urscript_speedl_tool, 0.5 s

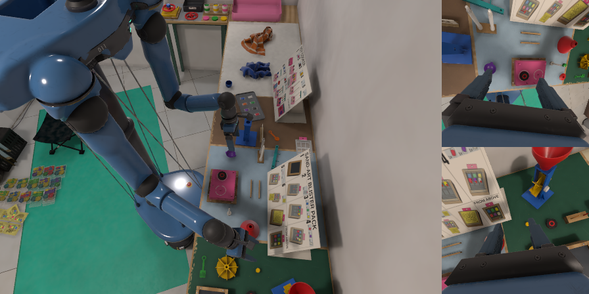R 97 988 171, 63 76 -14, -21 0 -98, 54. L 37 948 650, 15 96 -25, -26 -20 -94, 94. Base. Camera 1191, -2 84 55, 100 3 0

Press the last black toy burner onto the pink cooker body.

speedl(in_tool([-0.019, 0.000, 0.022, 0.00, 0.00, 0.00]), a=5) # right
rq_move(109) # right
speedl(in_tool([-0.006, -0.006, 0.028, 0.00, 0.00, 0.00]), a=5) # left
rq_move(0) # left
set_base([0.001, -0.001, -0.001])
